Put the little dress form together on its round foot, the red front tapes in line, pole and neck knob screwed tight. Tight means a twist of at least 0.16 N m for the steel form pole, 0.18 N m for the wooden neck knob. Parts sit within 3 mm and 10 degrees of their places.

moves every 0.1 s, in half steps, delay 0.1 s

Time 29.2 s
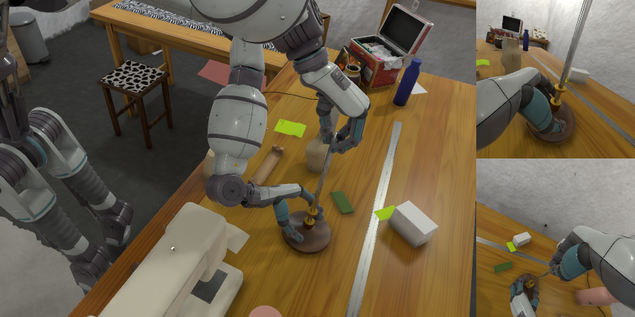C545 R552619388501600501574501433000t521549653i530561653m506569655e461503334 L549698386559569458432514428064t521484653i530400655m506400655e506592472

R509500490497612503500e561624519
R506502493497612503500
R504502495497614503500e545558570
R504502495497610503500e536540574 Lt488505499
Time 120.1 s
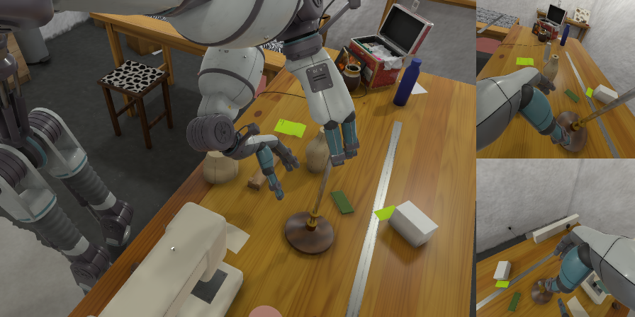C545 R546605373536590526521519404064t521516653i530600654m506600654e450514306 L532669406558573463471477407114t521509653i530374654m506375655e508576498

R481510464510452472500e417574378 L483476539471446523500
R481510464508452469500 L481478538473444522500
R480512461508454469500 L480480534475444522500
R480510461510454470500 L478480533476442520500
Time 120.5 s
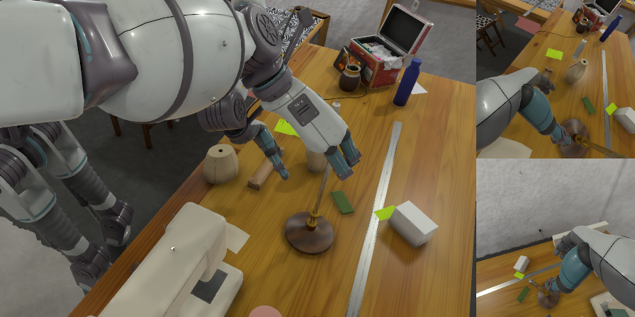C545 R542607367542580544556515419064t521516653i530600654m506600654e432527283 L529664414559576472513457411114t521509653i530374654m506375655e506580508

R481510464510452472500e401566421 L478484535476440520500
R483512464510454472500e404560432 L476486533478440519500
R485510465510456472500e415556448 L479488530481442518500
R488512470506466479500 L480492528483442518500
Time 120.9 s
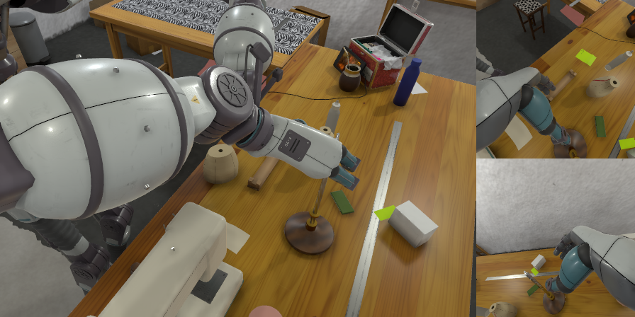C545 R538607361539568562582505443064t521516653i530600654m506600654e413539269 L524661422558580485554448433114t521509653i530374654m506375655e503584516

R494508478504478485500 L479494525483442518500
R499506489504490493500 L480496528485440519500
L480500526485440519500e484516535
R502500499 L481500524487440517500e484512537
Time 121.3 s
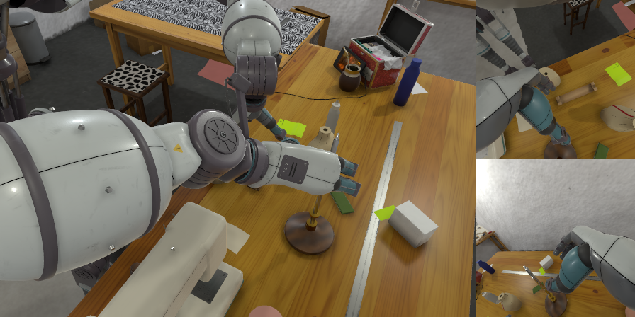C545 R537608359537565567588500452064t521516653i530600654m506600654e407543266 L519659427551586500582452468114t521509653i530374654m506375655e499588523

L479502523489438518500
L480502521488438520500
L482506520490438520500
L482508520492438521500
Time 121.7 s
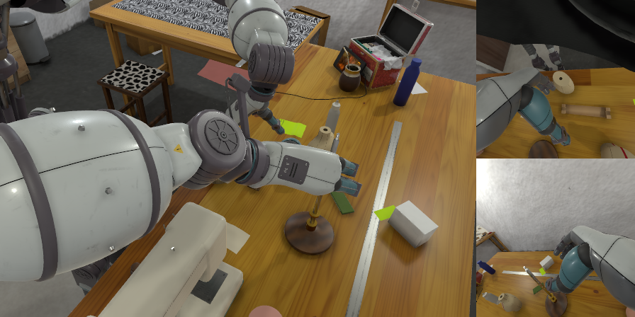C545 R537608358537564567588500452064t521516653i530600654m506600654e407543266 L514660433536592513592462511114t521509653i530374654m506375655e495592531

L483510518492438521500
L485512519492438521500
L487514517494438521500
L487516517494440523500
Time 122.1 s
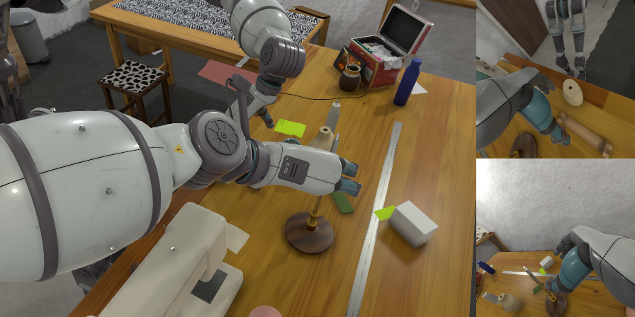C545 R537608358537564567588500452064t521516653i530600654m506600654e407543266 L510662436517596520584475548114t521509653i530374654m506375655e491595537

L489518518494440523500
L489520518495438526500
L491522516495438526500
L493524517495440528500
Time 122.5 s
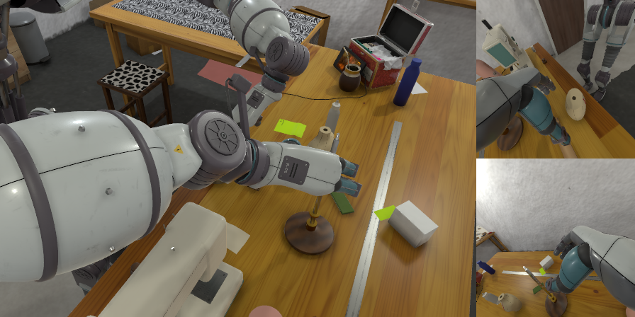C545 R537608358537564567588500452064t521516653i530600654m506600654e407543266 L506666440488597519554491584114t521509653i530374654m506375655e481600549

L495526517496440528500
L497528518496440528500
L499530518496440528500
L500530521496442530500e454506546
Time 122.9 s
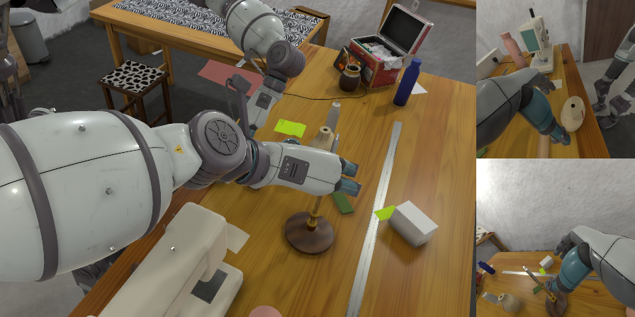C545 R537608358537564567588500452064t521516653i530600654m506600654e407543266 L504670442465593508520499598114t521509653i530374654m506375655e475602555

L500534521495442532500e455504544
L502536521493442531500e453506541
L503536519494446529500e453506537
L503530518496458524500
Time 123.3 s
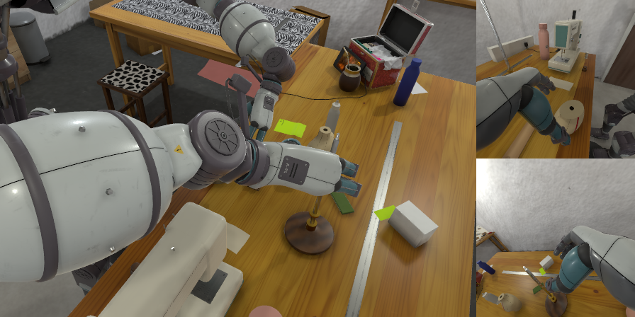C545 R537608358537564567588500452064t521516653i530600654m506600654e407543266 L504677446444581484474501596114t521509653i530374654m506375655e463604566

L503520513495470517500
L500514506
L499506502499494502500
hold
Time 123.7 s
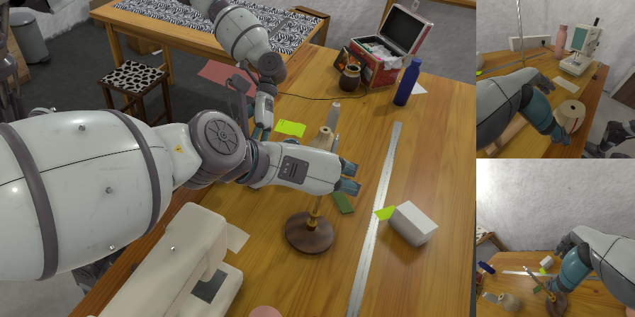C545 R537608359537564567588500452064t521516653i530600654m506600654e407543266 L504680447441576475461500592114t521509653i530374654m506375655e460605568

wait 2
L500500500
hold
R498498501
hold
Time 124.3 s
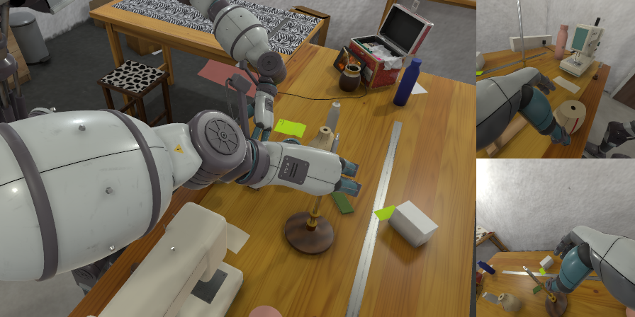C545 R537608359537564567588500452064t521516653i530600654m506600654e407543266 L504680447441577475460500592114t521509653i530374654m506375655e460604568

hold
hold
L494508498t500495501i500503500m500502500
L487518494500502500500t500493501i500506500m500505500
L475532491
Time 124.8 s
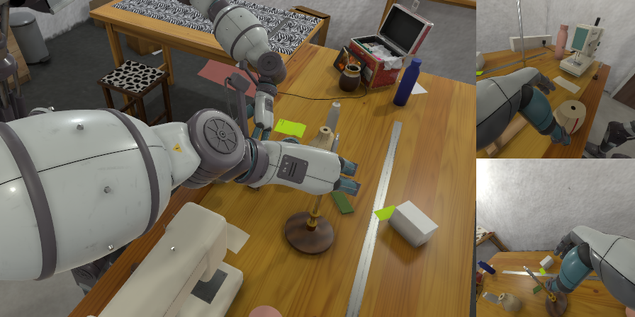C545 R537608359537564567588500452064t521516653i530600654m506600654e407543266 L503680447441577474460500592113t521508653i530375655m506375655e460605568

L468542489t500496500i500505500m500505500
L462548487t500497500i500505500m500505500
L464546486t500497500i500505500m500505500
L470538488t500497500i500505500m500505500e497512495
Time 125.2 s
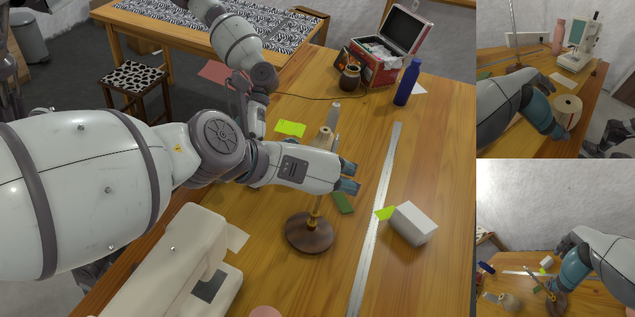C545 R537608359537564567588500452064t521516653i530600654m506600654e407543266 L496690444441576475461500592097t522501654i530384655m506383655e458610567

L477530492t500497500i500505500m500505500
L487518494t500497500i500505500m500505500
L492510498t500497500i500505500m500505500
Lt500497500i500505500m500505500
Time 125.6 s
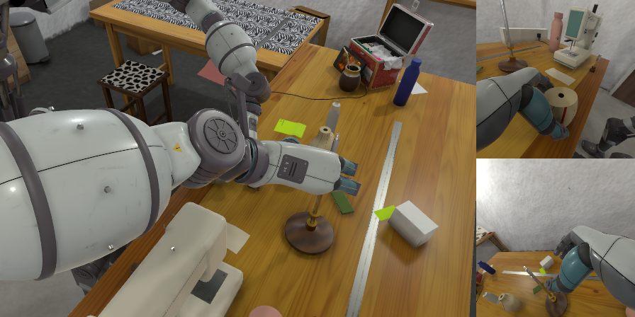C545 R537608359537564567588500452064t521516653i530600654m506600654e407543266 L492695443441577475461500592087t522497654i530390654m506389655e457611567

Lt500497500i500506500m500505500
Lt500497500i500505500m500500499
R500500500 Lt500497500i500505500m500499500
Lt500497500i499500500
